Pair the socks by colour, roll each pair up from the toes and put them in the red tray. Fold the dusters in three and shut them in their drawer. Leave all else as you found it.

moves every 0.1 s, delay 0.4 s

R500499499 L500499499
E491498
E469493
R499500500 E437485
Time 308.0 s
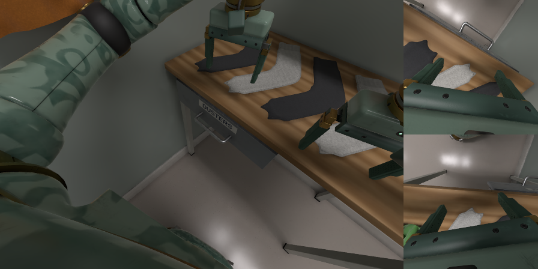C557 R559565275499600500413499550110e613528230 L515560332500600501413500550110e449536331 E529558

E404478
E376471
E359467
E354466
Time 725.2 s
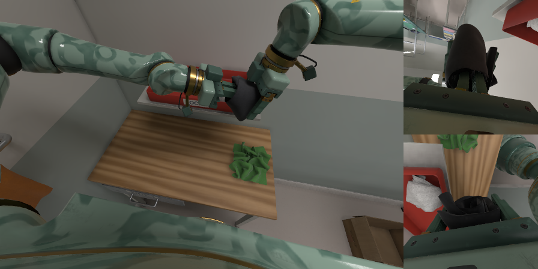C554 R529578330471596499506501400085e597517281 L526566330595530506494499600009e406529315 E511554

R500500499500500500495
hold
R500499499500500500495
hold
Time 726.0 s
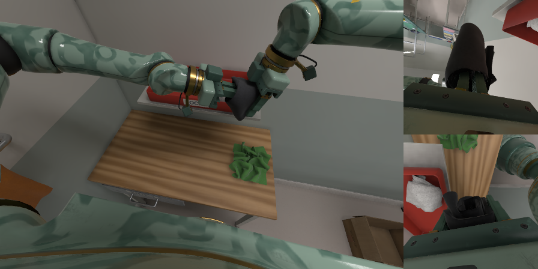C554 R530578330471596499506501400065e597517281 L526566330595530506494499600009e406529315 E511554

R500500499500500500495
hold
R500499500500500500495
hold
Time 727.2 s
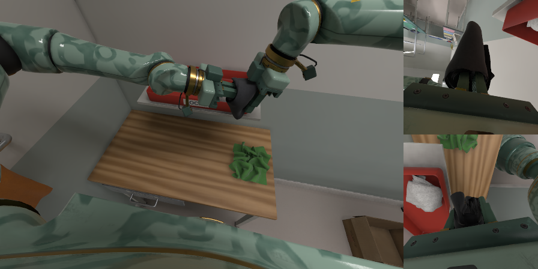C554 R529578330471596499506501400035e596517281 L526566330595530506494499600008e406529315 E511554

R499499499500500500495
hold
R499500499500500500495
hold
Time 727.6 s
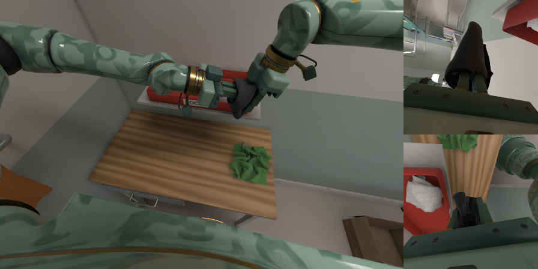C554 R530578330470596500506502400026e597517281 L526566330595530506494499600008e406529315 E511554

R500500500500500500495
hold
R500500499500500500495
hold
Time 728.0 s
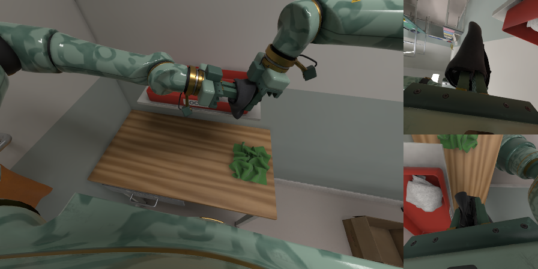C554 R529578330470596500506501400019e597517281 L526566330595530506494499600008e406529315 E511554

hold
hold
R500499500500500500495 L499499499
L497499499
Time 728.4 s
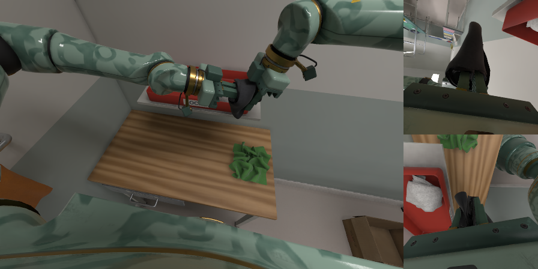C554 R530578330470595499506501400016e597517281 L526567330595530506494499600008e406529315 E511554

L496498499
R499500500500500500505 L495498499
L494498499
L495498499e498494498
L495498499e497499498
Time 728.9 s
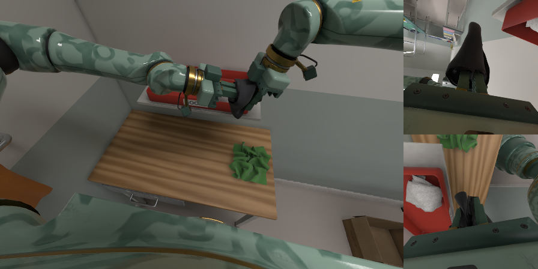C554 R530578330470595499506501400015e597517281 L525566330595530506494499600008e405528315 E511554

L494498499e495496497
L495498499e498496498
L497499499e499498499
Le498497499
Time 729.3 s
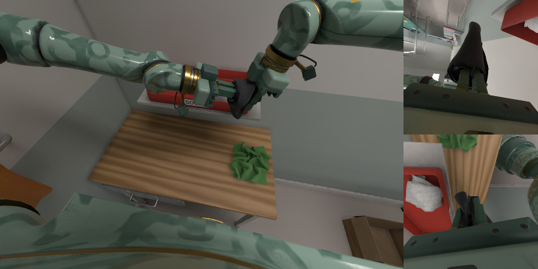C554 R529578330470595499506501400015e596517281 L523566330595530506494499600009e404524314 E511554

hold
hold
hold
hold
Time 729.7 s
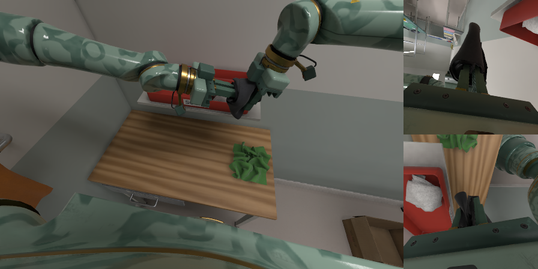C554 R529578330470595499506501400015e597517281 L522565330595530506494499600009e403523313 E511554

R501500499 L498499499
R502500499 L496499499
R503500500 L494498499
R504501500 L493497499
R504501500 L492496499
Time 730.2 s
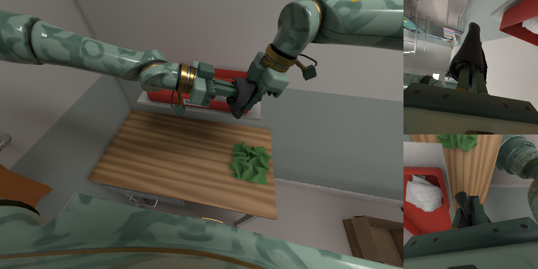C554 R529578330470595499506501400015e597517281 L521565330595530506494499600009e403522313 E511554

R504501500 L491497499
R504501500 L491497499
R504501499 L491497498
R504500499 L492497499
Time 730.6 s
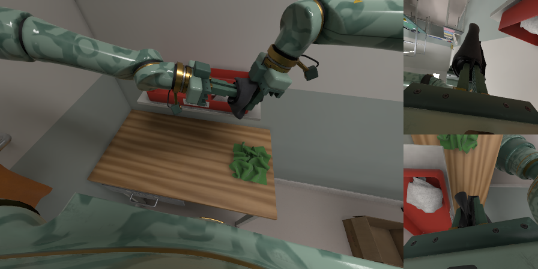C554 R531578330470595499506501400015e598517281 L518564330595530506494499600009e401519312 E511554

R504500500 L492497499
R504501500 L492497499
R504501500 L492497499e492498495
R504501500 L493497499e493501496
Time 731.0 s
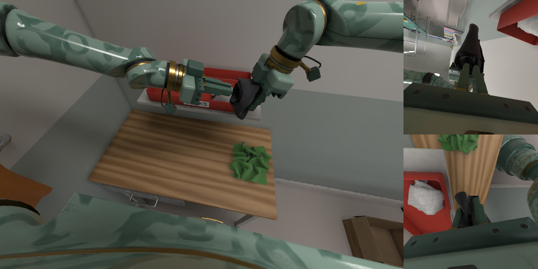C554 R533579330470595499506501400015e599517280 L515563330595530506494499600009e399516309 E511554

L495498499e495501497
R501500499 L498499499e499500499
Le500499500
hold
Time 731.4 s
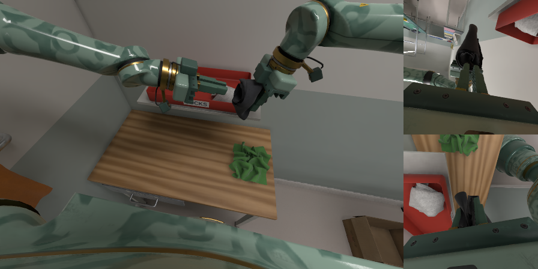C554 R534579331470595499506501400015e599518279 L511562330595530506494499600009e396515307 E511554

hold
hold
hold
hold
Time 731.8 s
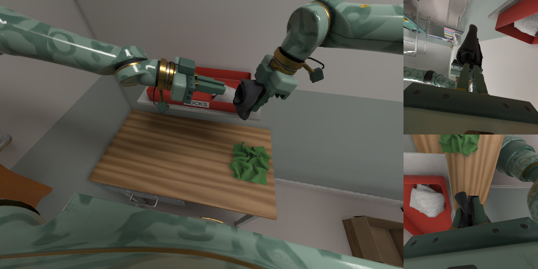C554 R535580330470595499506501400015e600518279 L511562329595530506494499600009e396514307 E511554

hold
L501498498497499499500
L501497497493498497500
L502495496488497496500
L503493496484496494500e500499500
L504491496480495493500e502501501
L504489496475495491500e500503501
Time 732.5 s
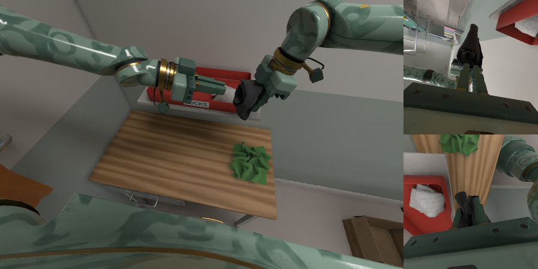C554 R535580330470595499506501400015e600518279 L511561329596529506493504600009e396515307 E511554

L504488496471494490500e500504501
L504486498468493489500e499505501
L504485500464492487500e498506501
L502483503461491486500e497507500
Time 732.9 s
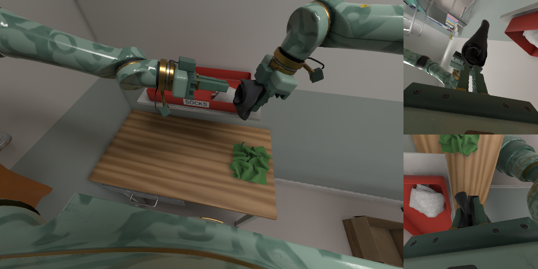C554 R535579330470595499506501400015e600518279 L513558327598521505488533594009e396516307 E511554

L501484506458490485500e497507500
L499484510456490483500e499507501
L497486514453489481500e498507501
L495489518451488481500e499509501
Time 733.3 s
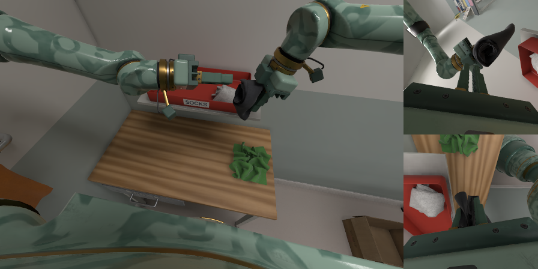C554 R535579330470595499506501400015e600518279 L514551328599507509489577562009e395518308 E511554

L493493522450487480500e499508501
L489499525449486478500e499509501
L486505527448484477500e499509501
L483513527447483477500e497510500
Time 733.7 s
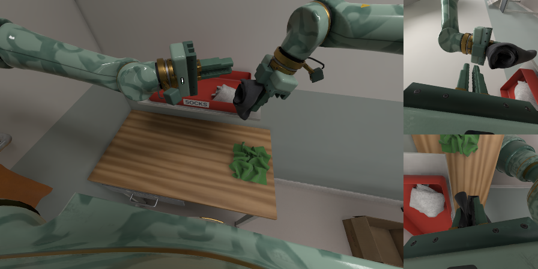C554 R535579330470595499506501400015e600518279 L513546334597494525507600498009e395521308 E511554

Re499496500 L480520526447482477500e497509499
L477527523448480477500e499508500
Re499495500 L475533519449477477500e499508500
Re500500500 L473541512450476478500e499510500
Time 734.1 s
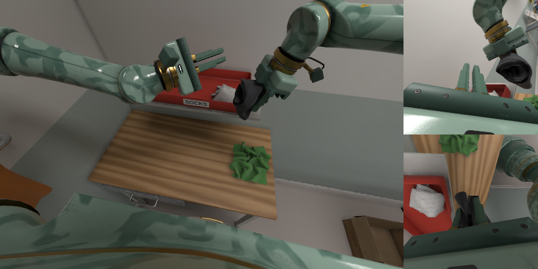C554 R535579330470595499506501400015e600518279 L508547345586493551543564436009e394524308 E511554

L472545506452474480500e498509500
L471548499454473481500e499508500
L471550491455472483500e500507500
L471550482457471486500
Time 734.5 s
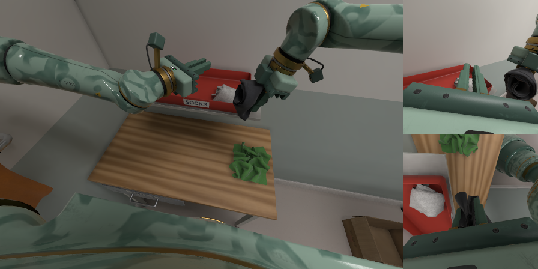C554 R535579330470595499506501400015e599517279 L498562353568515572574490433009e393529308 E511554

L472546476460471489500
L474544470463471491500
L475540464465472494500
L476535461467473496500
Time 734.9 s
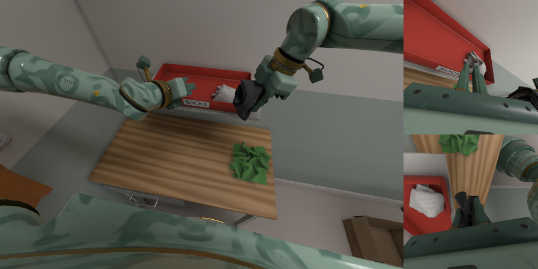C554 R535579330470595499506501400015e599517279 L485582350546550573581442490009e392532307 E511554

L478529459470475498500e499505499
L480524459472476500500e498507499
L481519459475478502500e500504500
L483515461478481503500e501503500
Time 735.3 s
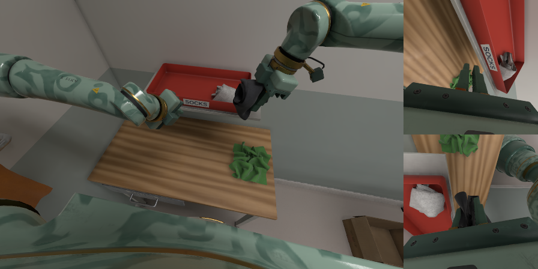C554 R535579330470595499506501400015e599517279 L474599337526580554566444551009e391535307 E511554

L486511463480483504500e500505500
L488507467482485504500e501504500
L489504472485488504500e501501500
L491503476488490504500e499502500
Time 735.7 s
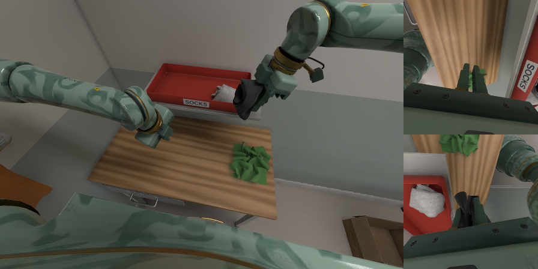C554 R535579330470595499506501400015e599517279 L466608320512595527544470585009e390537307 E511554

L493501481491492503500e500504499
L495500486493495503500
L497500491496497502500
L499500495
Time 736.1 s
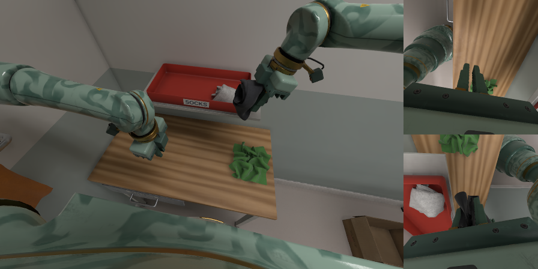C554 R535579330470595499506501400015e599517279 L461610308503600507527492596009e390538306 E511554

L500500498499500500500
hold
hold
hold
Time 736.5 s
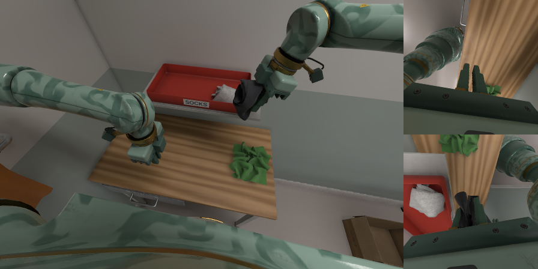C554 R535580330470595499506501400015e599517279 L460611303500600501521499598009e390539306 E511554

R500499500501499499500
R501497500502498499500
R501496500503496499500
R501496501504495499500
R501496501505494498500
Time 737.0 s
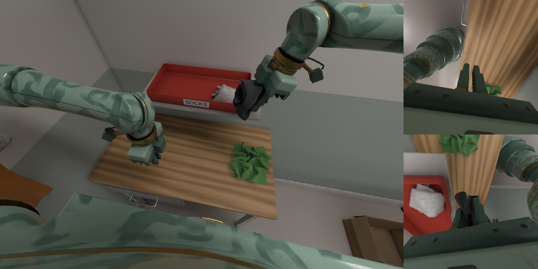C554 R535580330470595499506501400015e599517279 L460611303500600500522500598009e390539306 E511554

R501495501505493498500
R501493501506492497500
R501493502506491497500
R501493502507490497500
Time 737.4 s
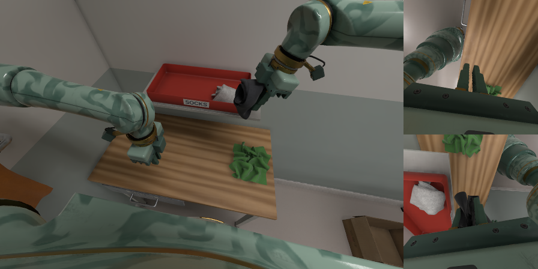C554 R535578331472596502512506401015e599515279 L460611303500600500522500598009e390539306 E511554

R502493503508489497500
R502493503509488497500
R501494503508487496500
R501495503509486496500
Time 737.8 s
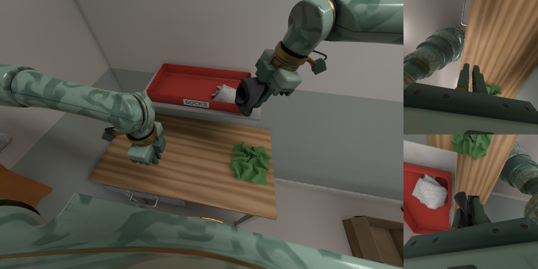C554 R535576332476597507524513404015e599513278 L460611303500600500522500598009e390539306 E511554

R500496504509485496500
R500497504508484496500
R499498504506483496500
R497499504505483495500
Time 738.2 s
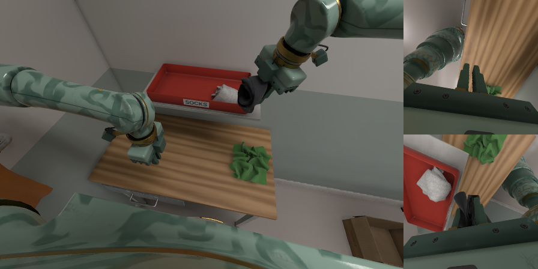C554 R536573333479597515542522412015e600510277 L460611303500600500522500598009e390539306 E511554

R496499505505483495500
R494499506505483496500
R493499506505482496505
R492499506505482495500
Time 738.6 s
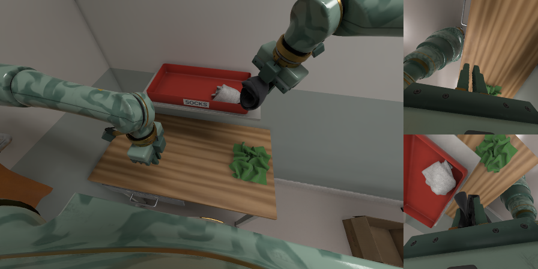C554 R536572335481596520562528427015e599509277 L460611303500600500522500598009e390539306 E511554

R492499507505482495500
R490499507505483496500
R489499507505483496500
R489499508505482495500
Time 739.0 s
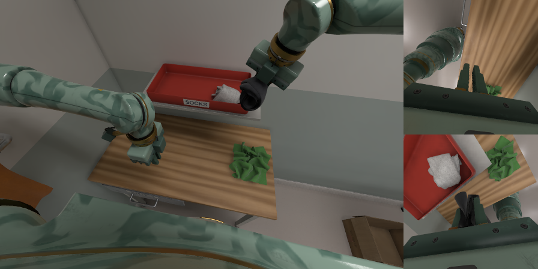C554 R533572337482596522581527447014e596509279 L460611303500600500522500598009e390539306 E511554

R489499508505482495500
R489499508505482496500
R488499509505482496500
R488500508505483495500
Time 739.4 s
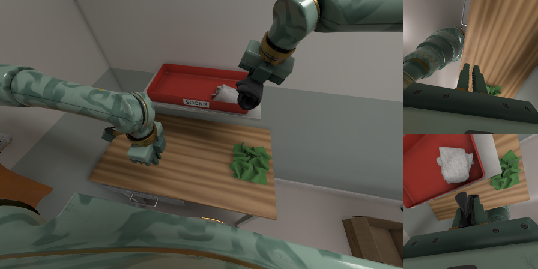C554 R529572341483595525593524471014e591508281 L460611303500600500522500598009e390539306 E511554

R488500508505483495500
R489499508505482495500
R489499509505482495500
R490499509506483495500
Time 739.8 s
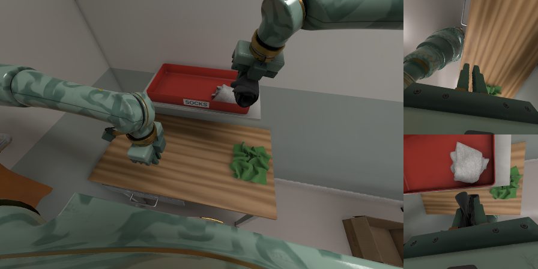C554 R525572345483595527598518498014e587509284 L460611303500600500522500598009e390539306 E511554

R490499508506483494500
R489499508506483494500
R489500509506483494500
R488501509506483494500
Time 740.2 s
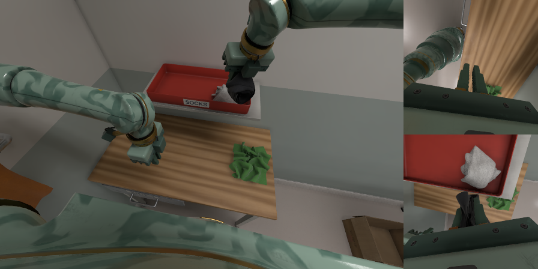C554 R520572349483594530597510523014e582509286 L460611303500600500522500598009e390539306 E511554

R488500509506484494500
R488500510506484494500
R488501510506483494500
R488502510506483494500
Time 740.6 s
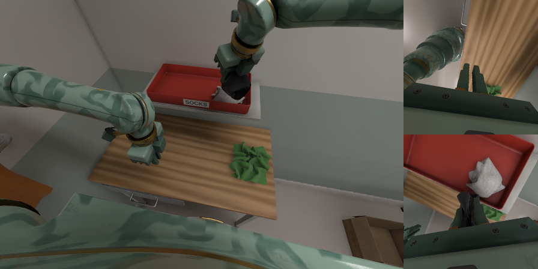C554 R516572353484593534588498547014e577509288 L460611303500600500522500598009e390539306 E511554

R487502510506483494500
R487501510506483494500
R486501510507483494500
R486502510507484494500
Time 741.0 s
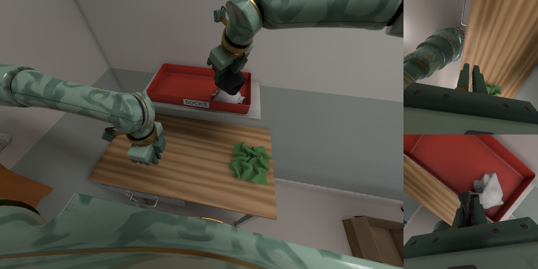C554 R510573357484591538574486566014e572511290 L460611303500600500522500598009e390539306 E511554

R486503510506484494500
R486503511506483494500
R486503512506483494500
R485504511506483494500
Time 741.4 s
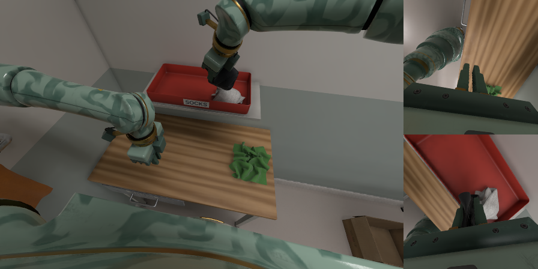C554 R505574362482589542554474580014e566512292 L460611303500600500522500598009e390539306 E511554

R485504511506484494500
R486503511506485494500
R486504511506485494505
R487504510506486495500
